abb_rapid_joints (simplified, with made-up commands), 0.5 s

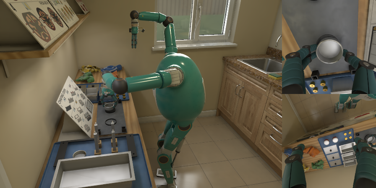R joints 12 147 23 96 -31 97 116, 326 -295 411, 0 0 -100, 0 100 0, 126, tips 0 -75 146, 12 74 147, -12 74 147. L joints 90 53 -76 100 -91 84 66, 471 137 55, 0 1 -100, 100 0 0, 61, tips 0 42 145, 12 -37 147, -12 -37 147. Torso joints 472. Base. Camera 94 1416 775, 10 -90 -43, -99 -10 -1
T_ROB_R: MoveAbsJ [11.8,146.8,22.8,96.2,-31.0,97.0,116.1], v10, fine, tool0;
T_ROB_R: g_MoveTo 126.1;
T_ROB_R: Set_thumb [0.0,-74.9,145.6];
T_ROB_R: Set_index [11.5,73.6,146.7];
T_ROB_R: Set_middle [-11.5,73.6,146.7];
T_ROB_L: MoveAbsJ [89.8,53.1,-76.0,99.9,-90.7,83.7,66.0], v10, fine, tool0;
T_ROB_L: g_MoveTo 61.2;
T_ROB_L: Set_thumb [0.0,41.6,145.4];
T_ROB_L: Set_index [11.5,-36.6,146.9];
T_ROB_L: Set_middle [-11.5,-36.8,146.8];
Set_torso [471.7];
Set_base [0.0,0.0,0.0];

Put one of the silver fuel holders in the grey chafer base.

T_ROB_L: MoveAbsJ [89.0,53.2,-76.4,100.9,-91.5,83.0,66.8], v20, fine, tool0;
T_ROB_L: g_MoveTo 46.5;
T_ROB_L: Set_thumb [0.0,27.9,144.2];
T_ROB_L: Set_index [11.5,-25.5,145.5];
T_ROB_L: Set_middle [-11.5,-25.7,145.5];
